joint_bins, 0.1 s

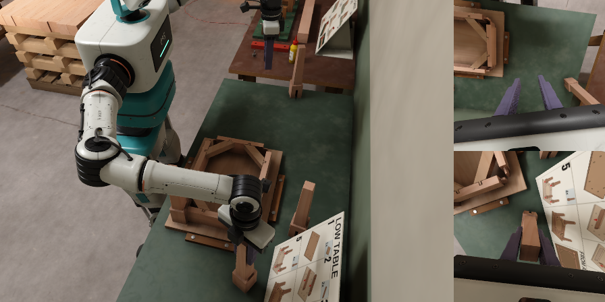R joints 114 70 -125 74 -79 81 -54, 464 -541 957, 0 0 -100, 83 -56 1, 33. L joints 111 30 -96 91 -72 95 -112, 475 127 1093, 0 0 -100, -12 99 0, 41. Torso joints 397. Base. Camera 495 -935 1765, -11 67 -73, 99 14 -3

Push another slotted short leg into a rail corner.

128 128 128 128 128 128 128 2 128 128 128 128 128 128 128 82 128 128 128 128
